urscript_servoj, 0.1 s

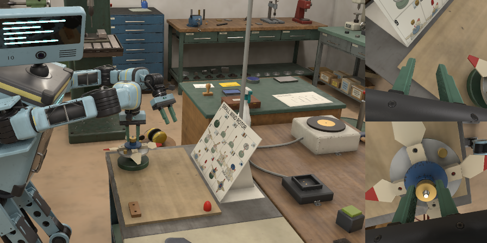R joints 126 -5 -105 83 -73 77 163, 433 98 139, 0 0 -100, -98 -18 0, 31. L joints 97 56 -72 96 -89 59 -14, 598 247 166, 41 -48 -77, -76 -64 0, 35. Torso joints 450. Base. Camera 610 -1607 933, 2 92 -38, 100 -1 3
servoj([2.1956, -0.0796, -1.8304, 1.4454, -1.2801, 1.3355, 2.8473]) # right
rq_move(183) # right
servoj([1.6943, 0.9800, -1.2527, 1.6750, -1.5462, 1.0231, -0.2391]) # left
rq_move(174) # left
set_torso([0.450])
set_base([0.000, 0.000, 0.0000])

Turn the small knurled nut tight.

rq_move(148) # right
set_base([0.000, 0.000, 0.0001])
